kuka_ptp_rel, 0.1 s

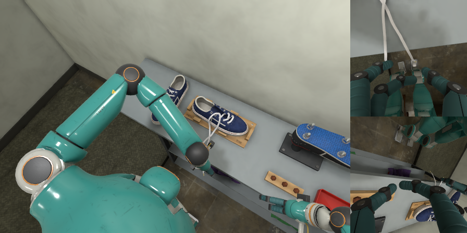R joints 89 103 -108 122 123 -47 -98, 304 -319 906, -3 47 -88, -36 82 44, 30, tips 0 -32 146, 12 -8 133, -12 37 146. L joints 98 22 -99 111 -104 67 11, 306 -45 834, 8 -1 -100, -18 -98 0, 32, tips 0 34 146, 12 -38 147, -12 8 133. Torso joints 485. Base. Camera 144 -131 1693, 31 31 -90, 54 -84 -10

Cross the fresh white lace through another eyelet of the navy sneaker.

R: GRIP(29.3)
L: PTP_REL {A1 -0.23, A2 -1.37, A3 0.09, A4 -0.95, A5 -0.10, A6 1.28, A7 4.50}
L: GRIP(31.4)
